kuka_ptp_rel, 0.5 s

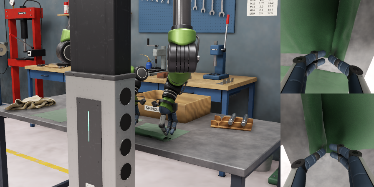R joints -34 -23 100 21 -109 35, 194 -102 32, 3 0 -100, 100 0 3, 9, tips 0 -13 143, 12 13 145, -12 14 145. L joints -30 -23 100 19 -110 31, 205 112 32, 4 0 -100, -100 0 -4, 6, tips 0 11 142, 12 -12 145, -12 -12 145. Torso joints 839. Base. Camera -1058 -889 458, 79 59 -17, 60 -80 0

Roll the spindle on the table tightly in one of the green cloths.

R: PTP_REL {A1 -0.18, A2 0.47, A3 -2.19, A4 -0.09, A5 1.66, A6 -0.48}
R: GRIP(19.0)
R: SET_thumb({thumb_x 0.0, thumb_y -10.7, thumb_z 4.4})
R: SET_index({index_x 0.0, index_y 8.1, index_z 2.8})
R: SET_middle({middle_x 0.0, middle_y 7.3, middle_z 2.8})
L: PTP_REL {A1 -0.41, A2 0.38, A3 -2.19, A4 0.03, A5 1.84, A6 -0.23}
L: GRIP(18.3)
L: SET_thumb({thumb_x 0.0, thumb_y 13.7, thumb_z 5.8})
L: SET_index({index_x 0.0, index_y -10.2, index_z 4.5})
L: SET_middle({middle_x 0.0, middle_y -10.3, middle_z 4.5})
